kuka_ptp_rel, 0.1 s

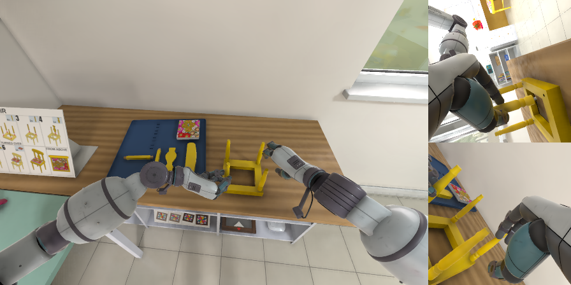R joints 30 56 -34 131 10 -38 27, 613 -170 154, 57 7 -82, 64 59 49, 46, tips 22 25 153, 30 91 154, 5 91 154. L joints 34 45 -39 120 96 -38 -132, 556 6 122, 72 -60 -34, 64 77 0, 4, tips 22 -39 154, 24 -73 155, 9 -55 79. Torso joints 497. Base. Head 6 46. Camera 185 8 685, 69 7 -72, 10 -99 0

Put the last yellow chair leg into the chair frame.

R: PTP_REL {A1 -0.07, A2 0.03, A3 0.03, A4 -0.03, A5 -0.03, A6 0.09, A7 0.02}
R: GRIP(45.9)
L: PTP_REL {A1 -0.08, A2 -0.14, A3 0.08, A4 -0.37, A5 0.64, A6 -0.43, A7 -1.18}
L: GRIP(0.0)
L: SET_thumb({thumb_x -1.0, thumb_y 2.0, thumb_z 1.0})
L: SET_index({index_x 0.0, index_y -3.0, index_z 1.0})
